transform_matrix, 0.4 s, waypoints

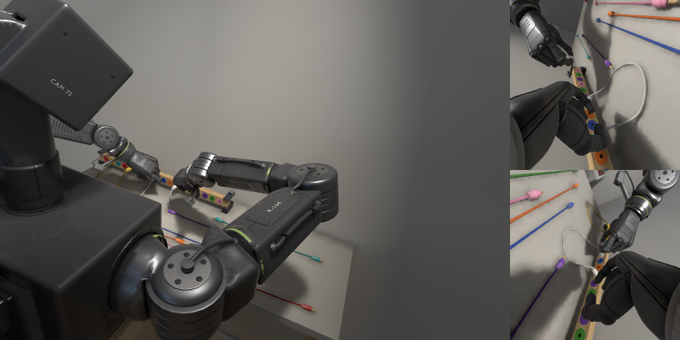R 536 51 77, 47 -4 -88, 15 99 4, 10, tips 14 23 91, 14 56 91, 6 36 62, -8 34 56, -18 33 50. L 560 203 49, 48 1 -88, -7 100 -3, 11, tips 14 -23 91, 14 -57 91, 6 -37 62, -8 -34 55, -18 -32 49. Base. Camera -172 -333 647, 84 23 -50, 35 -92 16
right matrix: -0.869 0.147 0.472 0.536 0.148 0.988 -0.036 0.051 -0.472 0.038 -0.881 0.077; gripper: 0.010; thumb: 0.014 0.023 0.091; index: 0.014 0.056 0.091; middle: 0.006 0.036 0.062; ring: -0.008 0.034 0.056; little: -0.018 0.033 0.050
left matrix: -0.873 -0.068 0.482 0.560 -0.074 0.997 0.008 0.203 -0.482 -0.029 -0.876 0.049; gripper: 0.011; thumb: 0.014 -0.023 0.091; index: 0.014 -0.057 0.091; middle: 0.006 -0.037 0.062; ring: -0.008 -0.034 0.055; little: -0.018 -0.032 0.049
base: 0.000 0.000 0.000

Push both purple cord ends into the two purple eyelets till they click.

right matrix: -0.774 0.505 0.382 0.532 0.466 0.863 -0.197 -0.035 -0.429 0.025 -0.903 0.077; thumb: 0.014 0.023 0.090; index: 0.014 0.055 0.091; middle: 0.006 0.037 0.062; ring: -0.008 0.034 0.055
left matrix: -0.805 -0.437 0.402 0.540 -0.401 0.899 0.175 0.173 -0.438 -0.020 -0.899 0.063; index: 0.015 -0.055 0.091; middle: 0.006 -0.036 0.062; little: -0.018 -0.033 0.050
